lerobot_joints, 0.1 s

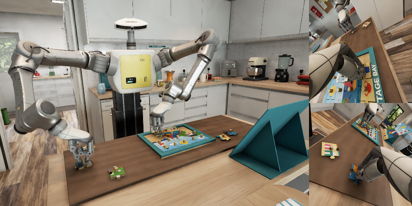R joints 78 80 -121 81 -16 50 64, 559 -424 39, 1 0 -100, 9 100 0, 1, tips 16 39 135, 17 64 137, 7 47 80, -10 44 71. L joints 103 35 -132 117 -13 -17 116, 473 -44 50, 1 -2 -100, -32 95 -2, 1, tips 16 -37 134, 18 -61 136, 7 -48 73, -11 -45 65. Torso joints 769. Base. Camera 1256 -472 412, -86 45 -24, 47 88 -3
{"right_j1.pos": 78.2, "right_j2.pos": 79.8, "right_j3.pos": -120.7, "right_j4.pos": 81.3, "right_j5.pos": -16.0, "right_j6.pos": 50.3, "right_j7.pos": 63.8, "right_grip.pos": 1, "right_thumb_x.pos": 16.5, "right_thumb_y.pos": 38.6, "right_thumb_z.pos": 135.2, "right_index_x.pos": 17.0, "right_index_y.pos": 63.8, "right_index_z.pos": 136.6, "right_middle_x.pos": 6.5, "right_middle_y.pos": 47.0, "right_middle_z.pos": 80.3, "right_ring_x.pos": -10.4, "right_ring_y.pos": 43.6, "right_ring_z.pos": 71.0, "left_j1.pos": 103.3, "left_j2.pos": 35.4, "left_j3.pos": -131.8, "left_j4.pos": 117.3, "left_j5.pos": -12.8, "left_j6.pos": -16.8, "left_j7.pos": 115.6, "left_grip.pos": 1, "left_thumb_x.pos": 16.3, "left_thumb_y.pos": -37.0, "left_thumb_z.pos": 134.4, "left_index_x.pos": 17.5, "left_index_y.pos": -61.2, "left_index_z.pos": 135.9, "left_middle_x.pos": 7.1, "left_middle_y.pos": -47.6, "left_middle_z.pos": 73.4, "left_ring_x.pos": -10.6, "left_ring_y.pos": -44.9, "left_ring_z.pos": 64.8, "t1.pos": 768.9, "forward.pos": 0.0, "left.pos": 0.0, "turn_left.pos": 0.0}

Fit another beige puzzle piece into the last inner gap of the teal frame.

{"right_j1.pos": 78.3, "right_j2.pos": 79.8, "right_j3.pos": -120.7, "right_j4.pos": 81.3, "right_j5.pos": -16.1, "right_j6.pos": 50.4, "right_j7.pos": 63.8, "right_grip.pos": 0, "right_thumb_x.pos": 17.5, "right_thumb_y.pos": 46.3, "right_thumb_z.pos": 132.6, "right_index_x.pos": 18.0, "right_index_y.pos": 57.8, "right_index_z.pos": 134.0, "right_middle_x.pos": 6.5, "right_middle_y.pos": 46.9, "right_middle_z.pos": 77.2, "right_ring_x.pos": -10.4, "right_ring_y.pos": 43.5, "right_ring_z.pos": 68.0, "left_j1.pos": 103.3, "left_j2.pos": 35.4, "left_j3.pos": -131.8, "left_j4.pos": 117.3, "left_j5.pos": -12.9, "left_j6.pos": -16.8, "left_j7.pos": 115.6, "left_grip.pos": 0, "left_thumb_x.pos": 17.1, "left_thumb_y.pos": -41.9, "left_thumb_z.pos": 133.2, "left_index_x.pos": 18.1, "left_index_y.pos": -56.6, "left_index_z.pos": 134.0, "left_middle_x.pos": 7.1, "left_middle_y.pos": -47.5, "left_middle_z.pos": 73.5, "left_ring_x.pos": -10.5, "left_ring_y.pos": -44.9, "left_ring_z.pos": 64.8, "t1.pos": 768.9, "forward.pos": -0.1, "left.pos": 0.0, "turn_left.pos": 0.0}
